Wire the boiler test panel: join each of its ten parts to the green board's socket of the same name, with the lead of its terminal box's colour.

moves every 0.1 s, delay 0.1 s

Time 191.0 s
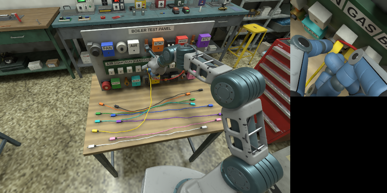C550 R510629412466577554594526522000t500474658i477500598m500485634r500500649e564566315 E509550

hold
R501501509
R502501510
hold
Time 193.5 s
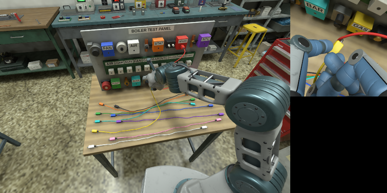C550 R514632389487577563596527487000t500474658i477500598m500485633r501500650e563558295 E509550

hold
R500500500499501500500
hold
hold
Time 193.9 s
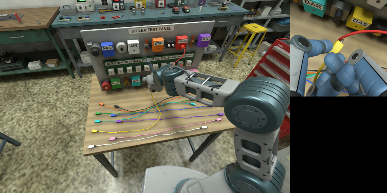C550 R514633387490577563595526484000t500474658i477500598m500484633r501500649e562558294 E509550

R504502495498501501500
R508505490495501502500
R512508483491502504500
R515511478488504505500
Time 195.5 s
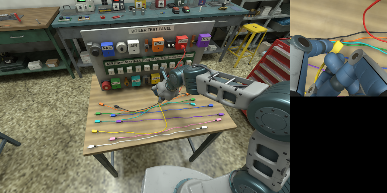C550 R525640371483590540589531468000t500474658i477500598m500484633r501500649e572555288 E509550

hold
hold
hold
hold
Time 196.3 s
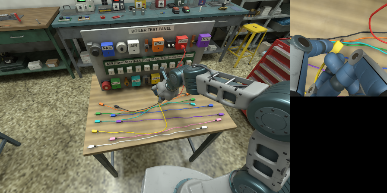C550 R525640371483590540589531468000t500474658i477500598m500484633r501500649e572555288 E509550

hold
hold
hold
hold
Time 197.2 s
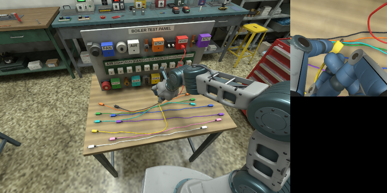C550 R525640371483590540589531468000t500474658i477500598m500484633r501500649e572555288 E509550

R514473508505492498500
R510469521507488497500
R501476535508487497500e499507512
R491486543509486497500e493511524
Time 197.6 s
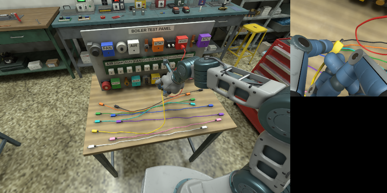C550 R529629377480587545594530483000t500474658i477500598m500484633r501500649e575553285 E509550

R482496544509486497500
R475502544509486498500
R471505541510486499500
R471505537510487500500
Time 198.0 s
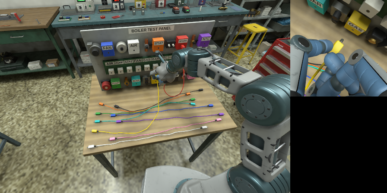C550 R521627395473582550596527506000t500474658i477500598m500484633r501500649e571558297 E509550

R475504529507490500500
R481503521505494500500
R489502511
hold
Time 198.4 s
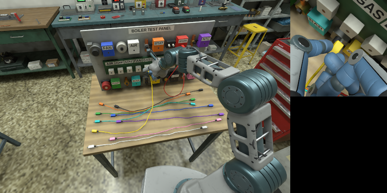C550 R511629406467578554594526521000t500474658i477500598m500484633r501500649e566563308 E509550

hold
hold
hold
R499500504501500500500
R499499508502501500500
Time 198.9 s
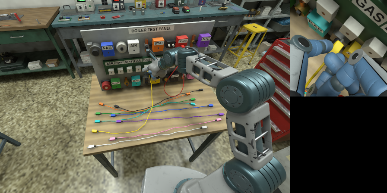C550 R511629407467577554594526521000t500474658i477500598m500484633r501500649e566563309 E509550

R499500510502501500500
R499500508
R500500507
R500500507
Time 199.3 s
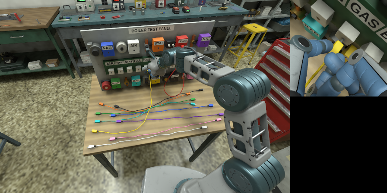C550 R511629410468576556595525520000t500474658i477500598m500484633r501500649e565564311 E509550

R500500506
hold
hold
hold
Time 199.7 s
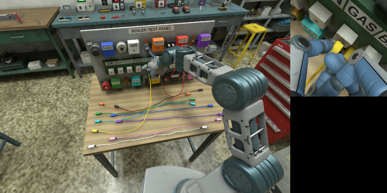C550 R510629412467576556594525521000t500474658i477500598m500484633r501500649e564565313 E509550

R501501505
R501501507
R501501508
R501501508
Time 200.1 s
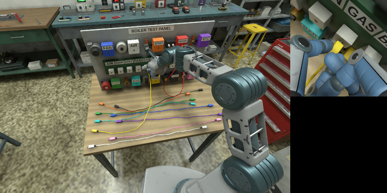C550 R510629412467576556594525521000t500474658i477500598m500484633r501500649e564565313 E509550

hold
R502501506
R502501507
hold
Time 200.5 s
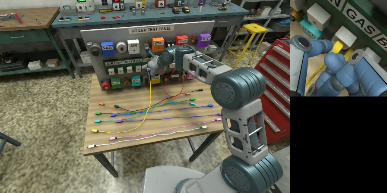C550 R510629413467576556594525521000t500474658i477500598m500484633r501500649e564565314 E509550

R502501508
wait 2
R501500502
R501500498
R501500497
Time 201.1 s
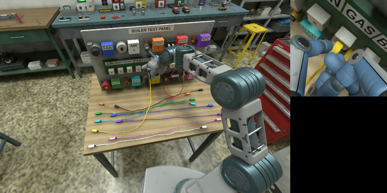C550 R510629413467576556594525522000t500474658i477500598m500484633r501500649e564565314 E509550

hold
R501500498
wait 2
Rt500491499r502500499
Rt500486497r503500498
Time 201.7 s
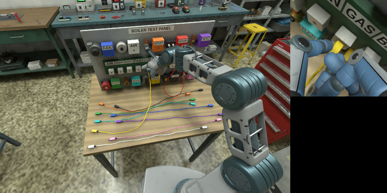C550 R510629412467576557595525520000t500474658i477500598m500484633r501500649e564565312 E509550

Rt500489495r502500498
Rt500484498r502500498
Rt500494502
Rt500500503
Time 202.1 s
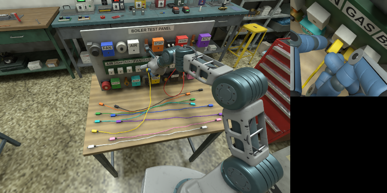C550 R510629412468576556595525520006t500460654i477500598m500485634r500500650e564565312 E509550

hold
Rt500504501r503500498
hold
hold
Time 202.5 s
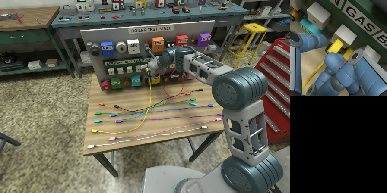C550 R510629412468576556595525520006t500460657i477500598m500485634r499500650e564565312 E509550

hold
R500488496
R499475490500499500500
R495466479500493500500
R492468469500487500500
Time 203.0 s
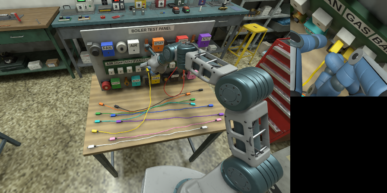C550 R510622409466576556594525522006t500461658i477500598m500486635r499500651e565563310 E509550

R484481461500483500500e510493479
R475498457500482500500
R469512458500481500500
R467519461499481500500
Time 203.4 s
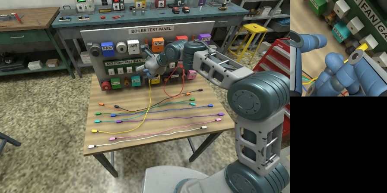C550 R501617392454576547586525544006t500461658i477500598m500486635r499500651e569560302 E509550

R466522464499481501500
R465523465500481501500
R464525467500481500500
R463525468500482500500
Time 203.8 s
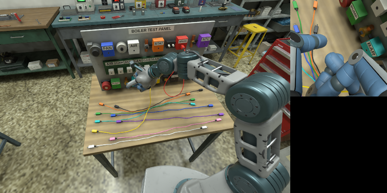C550 R487626377443575533571525566006t500461658i477500598m500486635r499500651e567560300 E509550

R462526469499482500500
R463525469499482500500
R462526471500482501500
R462526471500482501500e478518514
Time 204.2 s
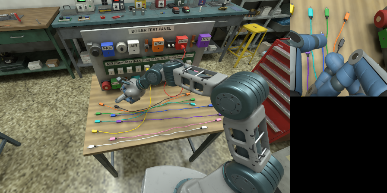C550 R473636365438576518554525580006t500461658i477500598m500486635r499500651e560563305 E509550

R462526471500482500500
R462525471500482500500
R461526472500482501500
R460527473500482501500
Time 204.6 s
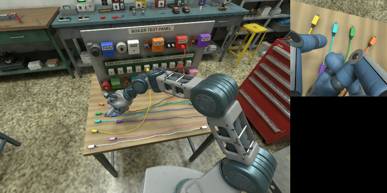C550 R454648350435576499528525593006t500461658i477500598m500486635r499500651e550570311 E509550

R460528475500482500500
R462529477500483500500
R469528484500488500500
R478522490500494501500
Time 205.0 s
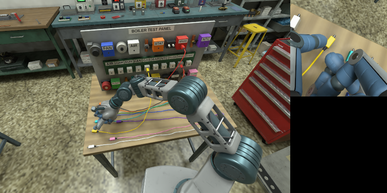C550 R438660339437576483504525597006t500461658i477500598m500486635r499500651e535579319 E509550

R489512496500498501500
hold
R500500501
hold
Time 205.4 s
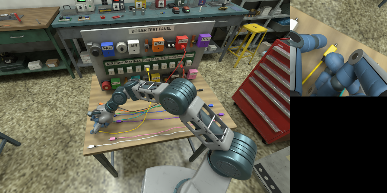C550 R434665338437575481501525597006t500461658i477500598m500486635r499500651e529584322 E509550

hold
R500507500500499500500
R501515500
R501519500500499500500
R501518499e498512501
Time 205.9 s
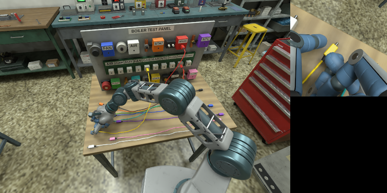C550 R434668338437575480500525597006t500461658i477500598m500486635r499500651e528585322 E509550

R500511499
R500504500
hold
hold
Rt500514502
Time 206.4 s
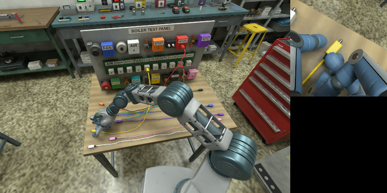C550 R434672338437575480499525597006t500461658i477500598m500486635r499500651e528588323 E509550

Rt500517501
Rt500525493
Rt500530485
Rt500532482r504500497
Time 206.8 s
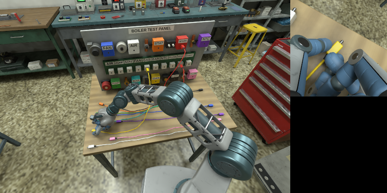C550 R434672338437575480499525597000t500472660i477500598m500486635r499500651e528588323 E509550

Rt500532482r507500495
Rr510500493
Rt500531482r513500491
Rr515500488
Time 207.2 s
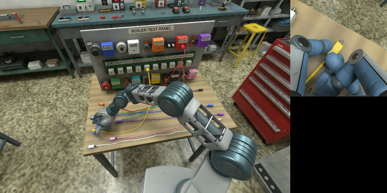C550 R434672338437575480500525597000t500474658i477500598m500486635r499500650e528588323 E509550

Rr516500487
Rr516500487
hold
hold
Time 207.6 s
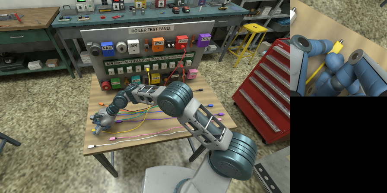C550 R434672338437575480500526597000t500474658i477500598m500485634r500500650e528588323 E509550

R506489501
R513478503501502500500
R527472507502509500500
R540474511502515499500
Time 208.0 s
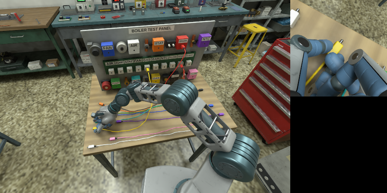C550 R438667339437575482502525597000t500474658i477500598m500485634r500500650e531585321 E509550

R548479514502518499500
R550486516502518499500
R551492518502518499500
R551494519502518498500e531484475
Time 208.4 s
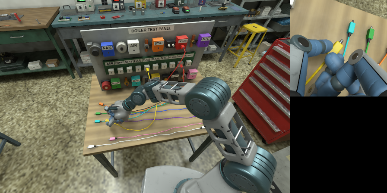C550 R458659346435576501527522594000t500474658i477500598m500485634r500500650e546573311 E509550

R551495521501518498500
R549495522501518498500
R548497524502518498500
R548497525502519498500
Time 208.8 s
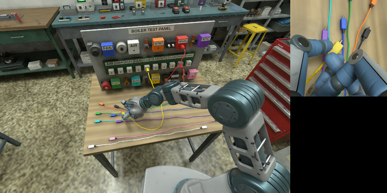C550 R479657355440577520551519584000t500474658i477500598m500485634r500500650e558567302 E509550

R548497527502519498500
R546498529501519498500
R544499532501519497500
R542498534501519497500e508501497
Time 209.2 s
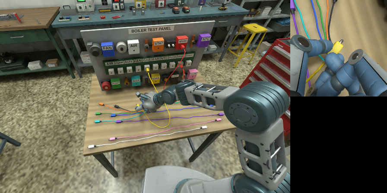C550 R497656366448578535570516569000t500474658i477500598m500485634r500500650e566563297 E509550

R540498536501519497500
R537499538501519497500
R533500542501519497500
R529501544501519497500
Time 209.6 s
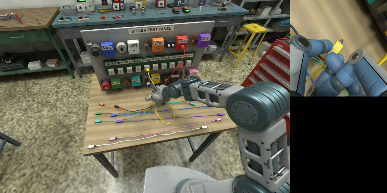C550 R516656384465579550589512544000t500474658i477500598m500485634r500500650e568564298 E509550

R524501547501518498500
R518502548501515498500
R509504543
R503504533501503499500e495517521
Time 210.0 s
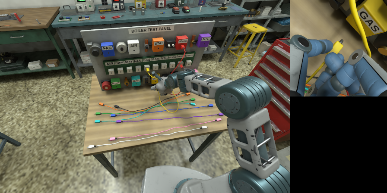C550 R526657403479580556597509523000t500474658i477500598m500485634r500500650e566568308 E509550

R501503518e497512512
R500501505
hold
hold
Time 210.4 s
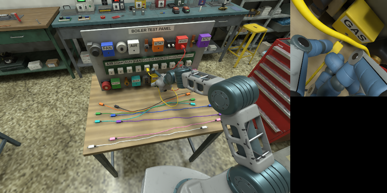C550 R526658410481580557597508522000t500474658i477500598m500485634r500500650e565573314 E509550

hold
R498499505499500500500
R498499509498500501500
R498500510
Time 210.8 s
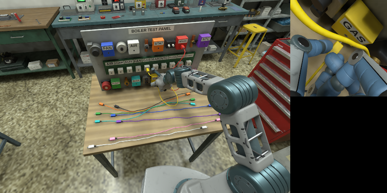C550 R525657411480580557597508522000t500474658i477500598m500485634r500500650e565573315 E509550

R499500508
R500500506
R500500506
R500499505
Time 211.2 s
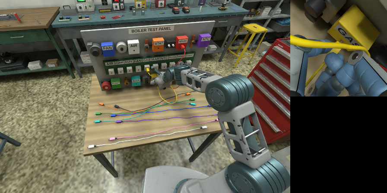C550 R525657414480580556597509522000t500474658i477500598m500485634r500500650e564574318 E509550

R500499504
hold
hold
R500499506
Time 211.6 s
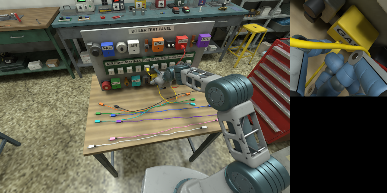C550 R525657414480581555597509522000t500474658i477500598m500485634r500500650e564575318 E509550

R500499508
R500499508
R501500507
R501500506
